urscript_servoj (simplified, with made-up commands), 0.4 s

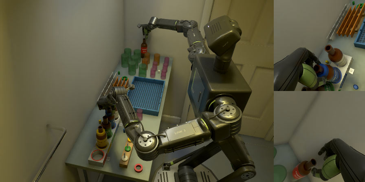R joints 52 97 -67 57 -117 44 -126, 288 -874 195, 4 -20 -98, 26 -94 21, 27, tips 15 18 124, 15 75 126, 7 44 74, -10 40 66, -22 39 59. L joints 76 15 -79 88 61 -63 27, 520 -74 151, -1 1 -100, -68 73 1, 21, tips 15 -21 124, 15 -69 125, 6 -45 63, -10 -43 56, -22 -42 51. Torso joints 434. Base. Camera 410 800 1021, -3 -77 -64, -100 2 2
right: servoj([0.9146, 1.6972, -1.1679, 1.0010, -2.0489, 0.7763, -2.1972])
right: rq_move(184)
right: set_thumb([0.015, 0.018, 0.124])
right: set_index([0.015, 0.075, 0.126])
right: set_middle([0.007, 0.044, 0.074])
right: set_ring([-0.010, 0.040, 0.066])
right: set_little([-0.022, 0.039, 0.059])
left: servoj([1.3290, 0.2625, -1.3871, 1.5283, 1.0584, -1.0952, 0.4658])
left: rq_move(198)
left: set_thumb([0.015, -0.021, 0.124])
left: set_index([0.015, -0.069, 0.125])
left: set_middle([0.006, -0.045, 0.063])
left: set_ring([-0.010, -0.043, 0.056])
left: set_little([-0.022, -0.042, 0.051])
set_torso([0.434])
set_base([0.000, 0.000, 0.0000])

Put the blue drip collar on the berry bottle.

right: servoj([0.9149, 1.6951, -1.1670, 0.9987, -2.0494, 0.7769, -2.1985])
right: set_little([-0.021, 0.039, 0.059])
left: servoj([1.3191, 0.2606, -1.3917, 1.5219, 1.0494, -1.0853, 0.4638])
left: rq_move(238)
left: set_thumb([0.017, -0.037, 0.121])
left: set_index([0.017, -0.054, 0.121])
left: set_middle([0.006, -0.044, 0.062])
left: set_little([-0.021, -0.041, 0.052])
set_base([0.000, 0.000, 0.0002])
